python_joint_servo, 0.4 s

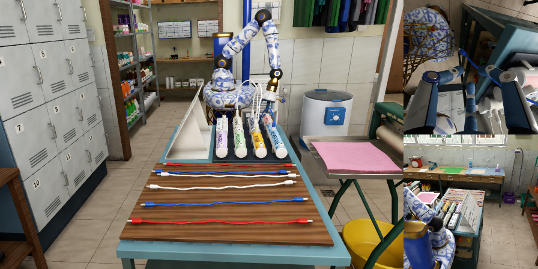R joints -83 38 -18 132 -22 23 109, 251 237 830, 25 -28 -93, 90 -30 33, 31, tips 0 -24 147, 20 12 147, -20 12 146. Torso joints 562. Base. Camera 1825 9 1345, -92 -8 -37, -8 100 -4
arm.servo_j([-1.453, 0.657, -0.312, 2.297, -0.381, 0.409, 1.909])
arm.gripper.move(0.031)
arm.move_thumb(0.000, -0.024, 0.147)
arm.move_index(0.020, 0.012, 0.147)
arm.move_middle(-0.020, 0.012, 0.146)
torso.move(0.562)
base.move(0.000, 0.000, 0.000)

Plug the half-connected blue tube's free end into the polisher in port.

arm.servo_j([-1.453, 0.680, -0.320, 2.300, -0.383, 0.377, 1.918])
